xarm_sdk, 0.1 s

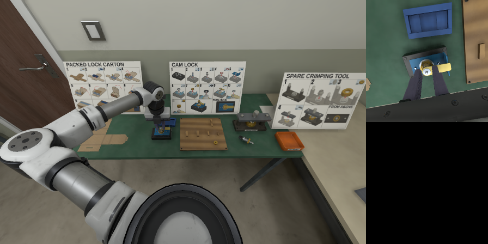R 684 114 73, -1 0 -100, 1 -100 0, 21. Base. Head 0 50. Camera 247 0 632, 64 0 -77, 0 -100 0
arm.set_servo_cartesian([684.2, 114.0, 72.5, 179.9, 0.4, 0.6])
arm.set_gripper_position(166)
base.move(0.0, 0.0, 0.0)
head.move(-0.1, 50.0)

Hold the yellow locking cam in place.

arm.set_servo_cartesian([680.7, 96.3, 89.4, 179.9, 0.3, 1.7])
arm.set_gripper_position(224)
base.move(0.1, 0.0, 0.0)
